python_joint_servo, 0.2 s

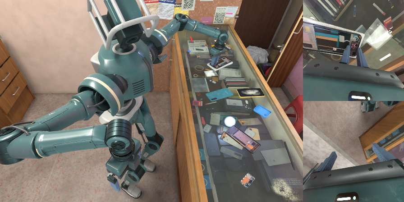R joints 31 106 -11 126 -66 98 -148, 285 -387 261, 0 0 -100, 0 100 0, 110. L joints 84 92 -103 70 99 -76 128, 300 660 33, -5 -6 -100, -46 -89 7, 20. Torso joints 462. Base. Camera 502 -594 882, -35 60 -72, 87 49 -2
right.servo_j([0.536, 1.854, -0.184, 2.199, -1.154, 1.714, -2.585])
right.gripper.move(0.110)
left.servo_j([1.463, 1.612, -1.801, 1.219, 1.731, -1.325, 2.241])
left.gripper.move(0.020)
torso.move(0.462)
base.move(0.000, 0.000, 0.000)

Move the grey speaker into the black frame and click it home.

right.servo_j([0.530, 1.852, -0.176, 2.199, -1.154, 1.716, -2.582])
left.servo_j([1.456, 1.608, -1.807, 1.213, 1.739, -1.312, 2.237])
left.gripper.move(0.016)
